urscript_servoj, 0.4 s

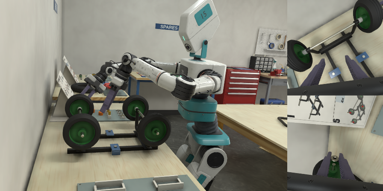R joints 94 10 -103 51 99 -40 -68, 740 7 143, 54 43 -73, -75 -15 -65, 26. L joints 89 53 -73 97 76 -89 31, 573 292 195, 39 0 -92, -17 -98 -7, 70. Torso joints 352. Base. Camera 494 1461 533, -8 -97 -22, -99 7 8
servoj([1.6351, 0.1789, -1.7922, 0.8876, 1.7268, -0.6899, -1.1834]) # right
rq_move(203) # right
servoj([1.5561, 0.9306, -1.2820, 1.6990, 1.3191, -1.5484, 0.5483]) # left
rq_move(116) # left
set_torso([0.352])
set_base([0.000, 0.000, 0.0000])

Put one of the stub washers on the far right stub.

servoj([1.6358, 0.1743, -1.7932, 0.8877, 1.7235, -0.6901, -1.1768]) # right
rq_move(255) # right
